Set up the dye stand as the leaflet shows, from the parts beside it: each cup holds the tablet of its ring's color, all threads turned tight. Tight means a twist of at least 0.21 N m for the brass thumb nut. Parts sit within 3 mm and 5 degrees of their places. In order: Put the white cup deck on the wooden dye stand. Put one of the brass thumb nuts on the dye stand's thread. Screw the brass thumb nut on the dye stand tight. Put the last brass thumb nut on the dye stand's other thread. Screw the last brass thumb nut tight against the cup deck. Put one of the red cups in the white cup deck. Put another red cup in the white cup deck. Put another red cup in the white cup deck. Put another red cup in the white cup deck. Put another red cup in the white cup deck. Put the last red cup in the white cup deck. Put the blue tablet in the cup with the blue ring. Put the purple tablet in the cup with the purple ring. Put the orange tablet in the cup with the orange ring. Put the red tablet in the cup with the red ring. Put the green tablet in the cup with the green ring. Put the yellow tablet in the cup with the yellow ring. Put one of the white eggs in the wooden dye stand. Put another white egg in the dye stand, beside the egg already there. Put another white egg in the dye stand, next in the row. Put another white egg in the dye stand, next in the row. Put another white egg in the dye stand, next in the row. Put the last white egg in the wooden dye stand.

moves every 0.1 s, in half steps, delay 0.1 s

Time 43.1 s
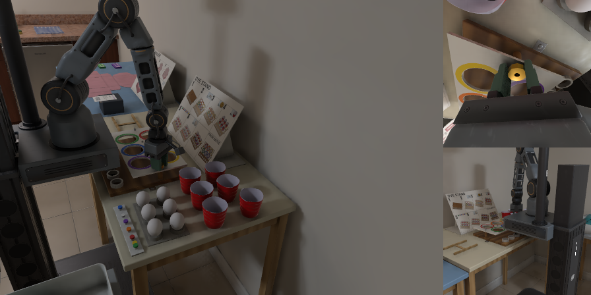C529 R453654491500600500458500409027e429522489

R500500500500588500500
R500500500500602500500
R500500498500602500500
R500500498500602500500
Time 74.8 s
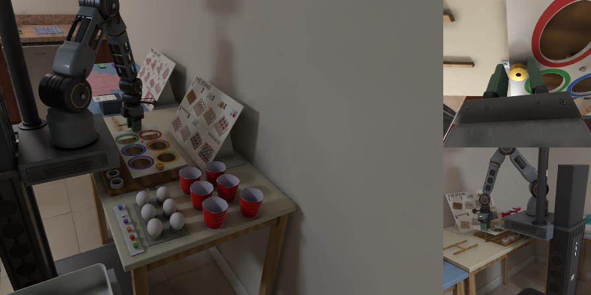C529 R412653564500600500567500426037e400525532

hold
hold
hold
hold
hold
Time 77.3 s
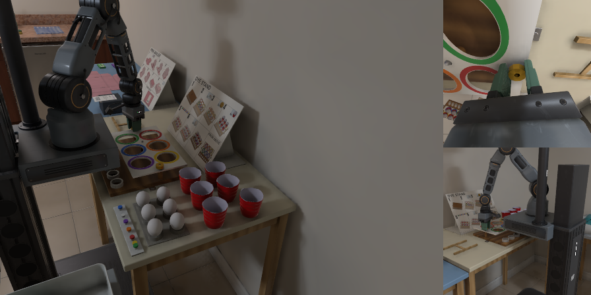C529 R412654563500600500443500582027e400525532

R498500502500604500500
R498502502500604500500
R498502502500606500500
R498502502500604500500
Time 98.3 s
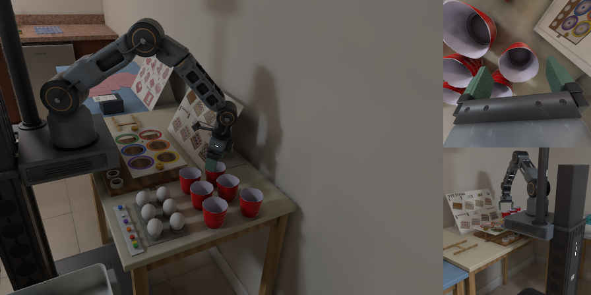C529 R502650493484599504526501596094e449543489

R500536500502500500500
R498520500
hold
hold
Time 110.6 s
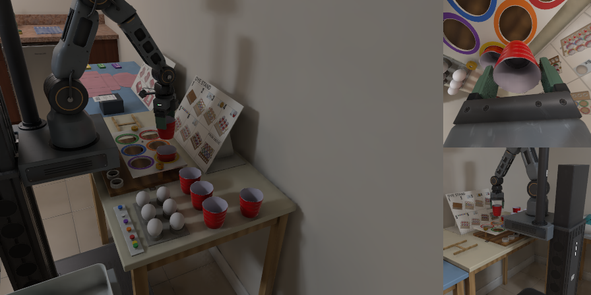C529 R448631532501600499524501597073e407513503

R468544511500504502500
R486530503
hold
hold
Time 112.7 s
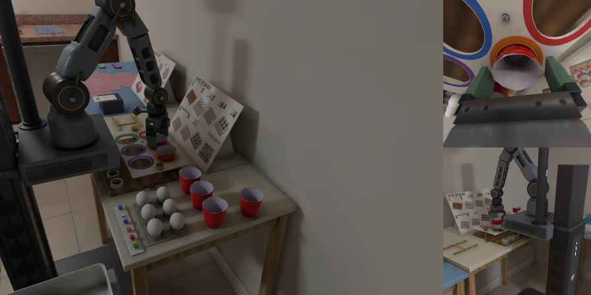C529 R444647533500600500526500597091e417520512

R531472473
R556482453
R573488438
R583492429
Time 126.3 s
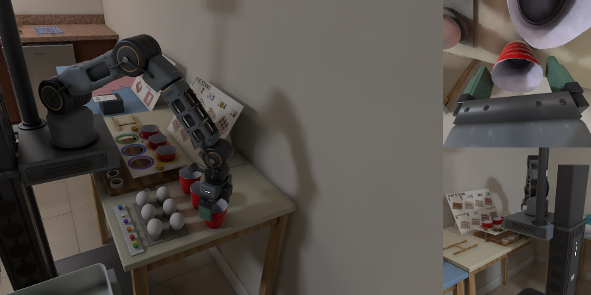C529 R504656440500600499550501586094e447547461

hold
hold
hold
hold
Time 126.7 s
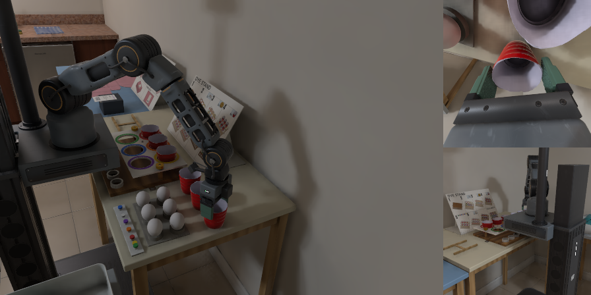C529 R504656440500600499550501586075e447547461

hold
R500502500500500500495
hold
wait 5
R500474500500498500507
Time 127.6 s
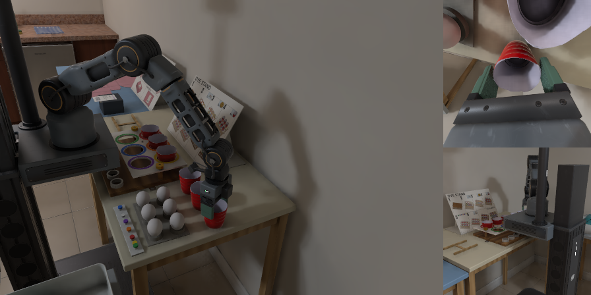C529 R504656440500600499550501586073e447547461

R500444502
R498416509500496500500
R495400515500494500500
R491394524500494500500
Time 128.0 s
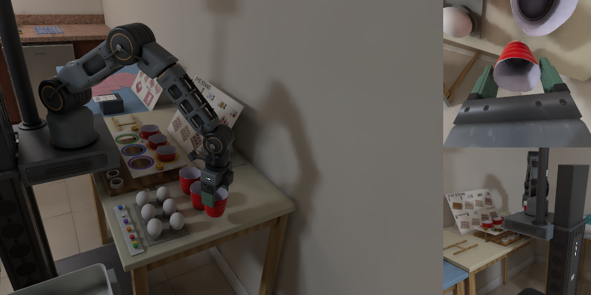C529 R504640441501600499548501588073e441537464

R487398537500492502500
R485408552500492502500
R479418566500494502500
R472434582500494500500
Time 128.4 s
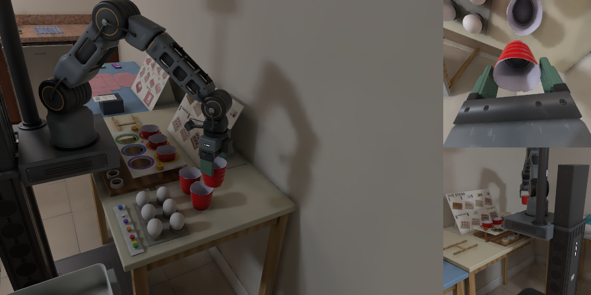C529 R500619452500600499543501590073e431524472

R469450593502492500500
R468470599502492502500
R467484603500494502500
R466498607500494502500
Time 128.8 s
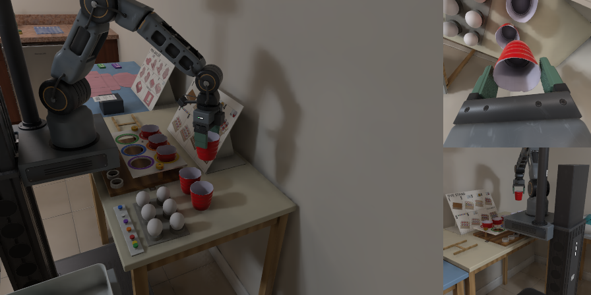C529 R493611473500600499538501592073e421517481

R466510607502492500500
R467520603502492500500
R466526601500494502500
R466534601500494500500
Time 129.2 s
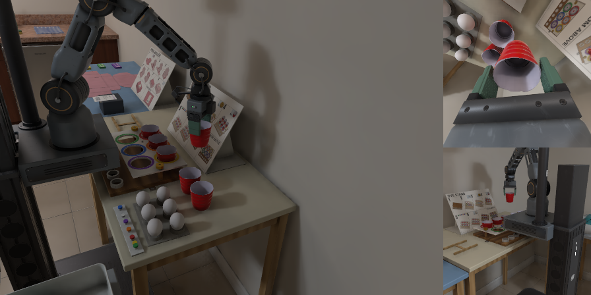C529 R486615496500600499533501594073e418515489

R468540601502492500500
R469546596502492500500
R472550588500494500500
R478546568500494500500
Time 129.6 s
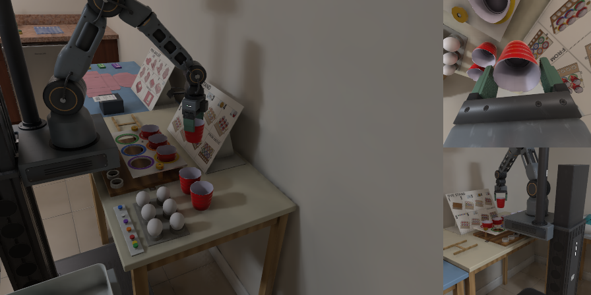C529 R480624517501600499528501596073e420517498

R485540546
R492524522
R497508507
hold
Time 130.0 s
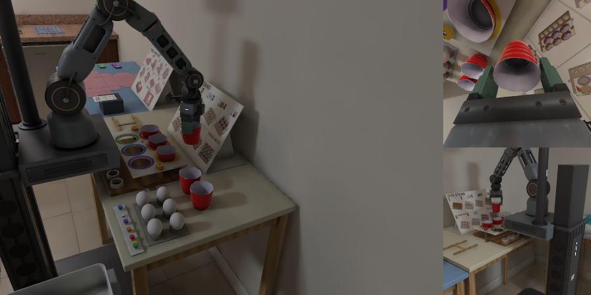C529 R478630523501600499527501596073e422519501

hold
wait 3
R502500498
hold
hold
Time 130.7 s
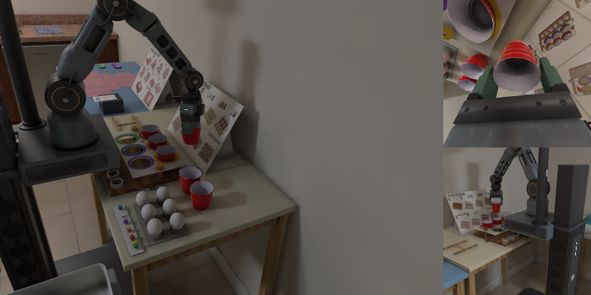C529 R478630523501600499527501596073e422519501

hold
B497500500
B487500500
B473500500
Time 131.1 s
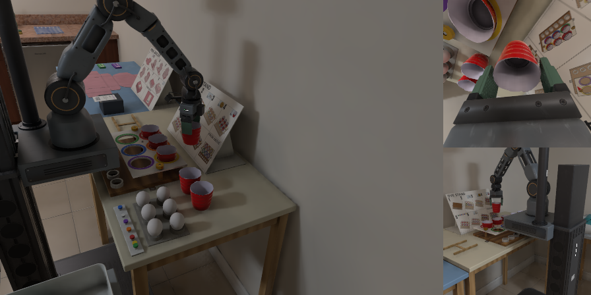C529 R477630522500600499527501596073e420519500

R496498499502500500500 B459500500
B449500500
B444500500
B441500501
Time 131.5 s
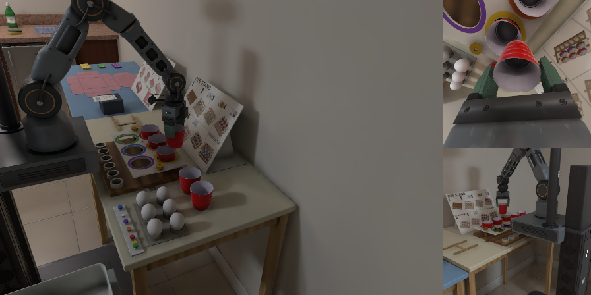C529 R458630512500600500527500596073e402519490

B442500501
B448500500
B456500500
B468500500
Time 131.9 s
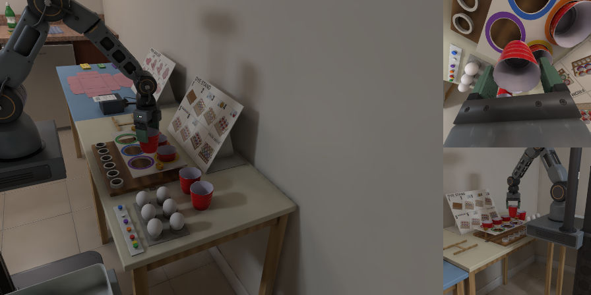C529 R438630501501600500527500596073e382519479

B481500500
hold
hold
hold
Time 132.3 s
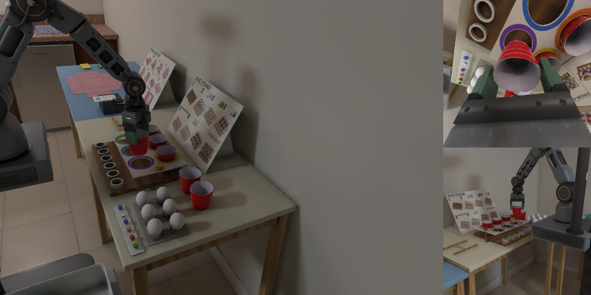C529 R434630498501600500527500596073e378519476

hold
R500520500
R502546500
R504566499
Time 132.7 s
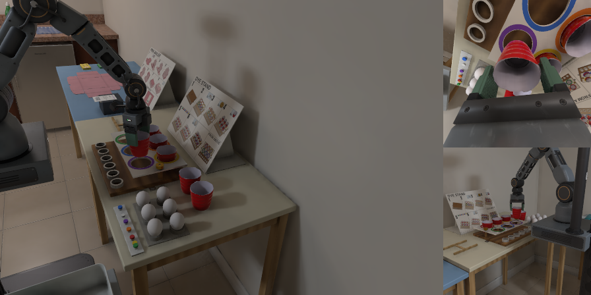C529 R434635498500600500527500596073e381522478

R502572500
R500566500
R500552500
R500536500
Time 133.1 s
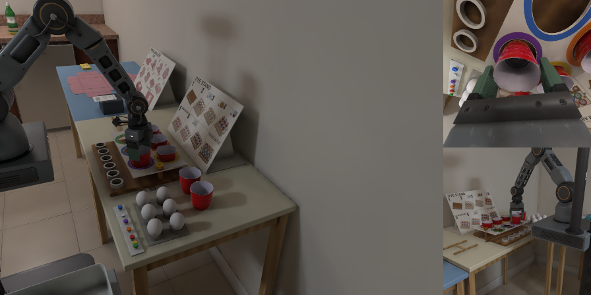C529 R434649498500600500527500596073e389529481

R500522500500500500518
R500510500
hold
hold
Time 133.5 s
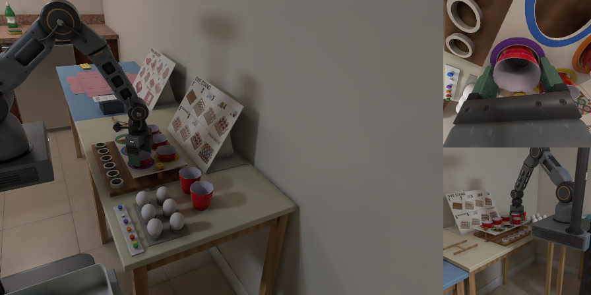C529 R434652498500600500527500596076e391531482

hold
hold
hold
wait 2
R500480500
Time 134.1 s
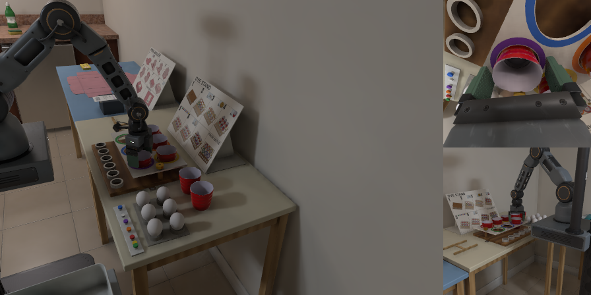C529 R434652498500600500527500596091e391531481

R502460500500500500503
R511456496500502500500
R527466490500506500500
R555476480500510500500
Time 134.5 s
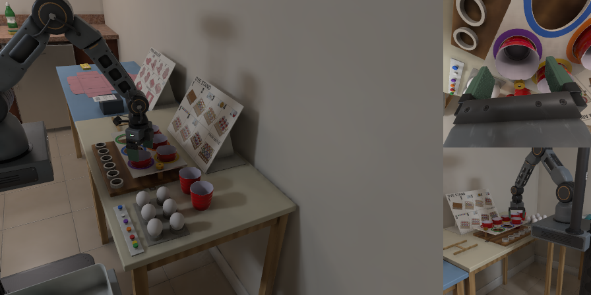C529 R437644497501600500529500596094e388527479

R580484471500512500500
R593492466500512500500
R595498466500514500500
R595502466500514500500
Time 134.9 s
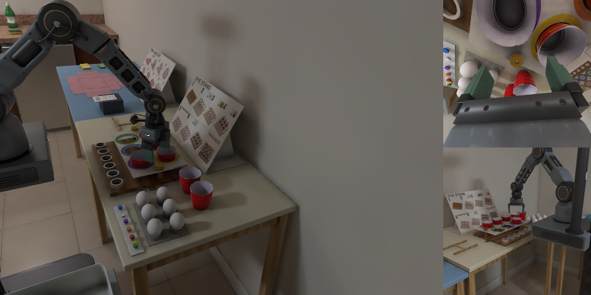C529 R456641490500600500538500593094e395533475

R595506466500514498500
R593510466500514498500
R587514467500514500500
R566522476500512500500
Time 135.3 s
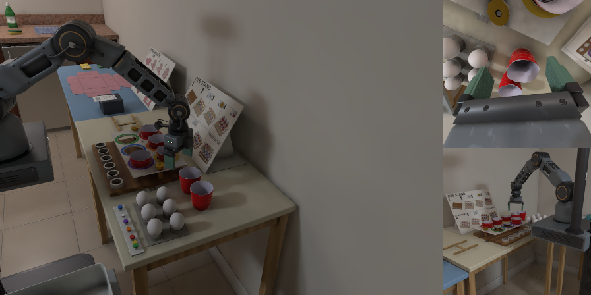C529 R476643482500600500547500588094e406546471

R542524485500508498500
R519514494
hold
hold
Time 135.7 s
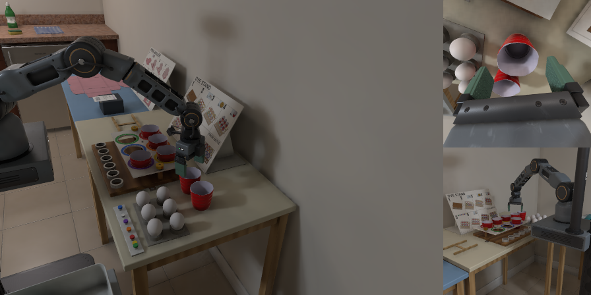C529 R481646480500600500550500586094e409552470

hold
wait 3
R498500502
hold
hold
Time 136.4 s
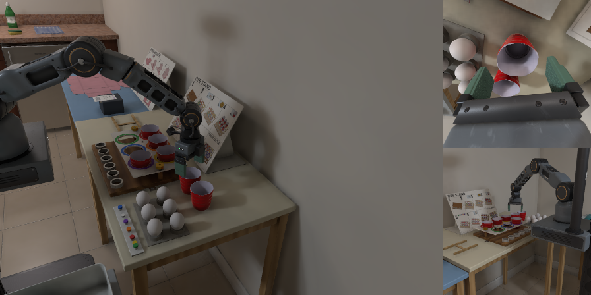C529 R481646480501600500550500586094e409552471

hold
R500524500
R500548500
R500550502
R500534500
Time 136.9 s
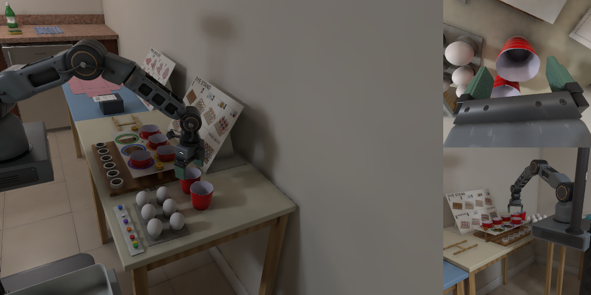C529 R481653480500600500550500586094e411557471

R500518500
hold
hold
R500498500500500500478
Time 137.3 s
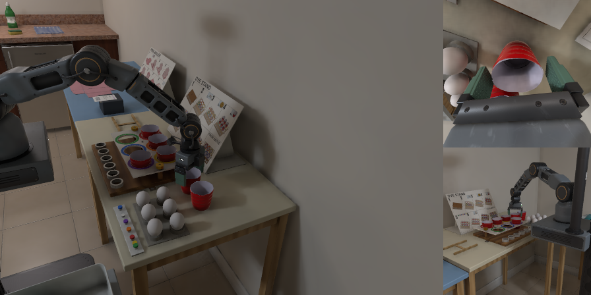C529 R481656481501600500550500586094e412558471

hold
R500500500
hold
hold
hold
